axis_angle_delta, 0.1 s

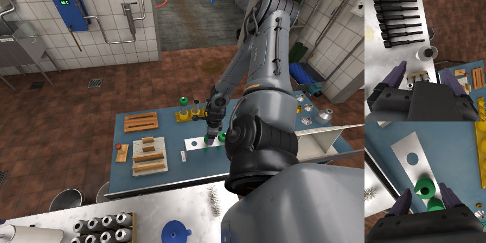R 80 -533 198, 0 0 -100, 4 -100 0, 72. L 667 -1 425, 40 -14 -90, -7 -99 12, 94. Base. Head -83 54. Camera 169 -73 934, 7 -59 -80, -99 -12 0

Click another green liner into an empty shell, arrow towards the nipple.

right position: 0.1 -0.1 -1.9; rotation: -1.00 0.05 -0.02 0.1; gripper: 3.6
left position: 0.0 0.0 0.0
base: 0.0 0.0 0.0
